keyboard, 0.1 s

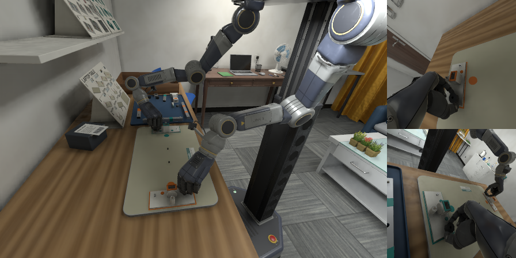R -170 465 784, 1 100 0, 82 0 -57, 11, tips 15 27 124, 16 63 124, 7 44 73, -10 41 65, -21 39 58. L 10 464 400, 0 100 0, 72 0 70, 10, tips 15 -29 124, 16 -64 125, 7 -43 73, -10 -40 65, -21 -39 59. Base. Camera 1298, 3 51 86, 100 -5 0

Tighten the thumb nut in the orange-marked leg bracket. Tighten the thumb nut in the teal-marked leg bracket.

R> x11 middle 0 1 -1 ring 0 0 -1 little 0 1 -1 L> x10 thumb 0 -2 -1 index 0 3 -1 little 1 0 -1
